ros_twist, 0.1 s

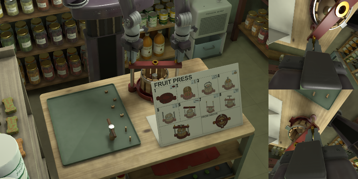R 387 -3 1085, 1 -1 -100, -80 -60 0, 9. L 455 214 1084, 0 0 -100, -98 -18 0, 9. Base. Camera 1646 -447 2173, -68 25 -69, 34 94 1

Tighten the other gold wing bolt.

right_twist: {linear: {x: 0.000, y: 0.000, z: 0.000}, angular: {x: -0.02, y: -0.01, z: -2.20}}
right_gripper: {position: 0.001}
left_twist: {linear: {x: 0.001, y: 0.005, z: -0.001}, angular: {x: 0.04, y: 0.01, z: -2.23}}
left_gripper: {position: 0.000}
cmd_vel: {linear: {x: 0.000, y: 0.000}, angular: {z: 0.00}}
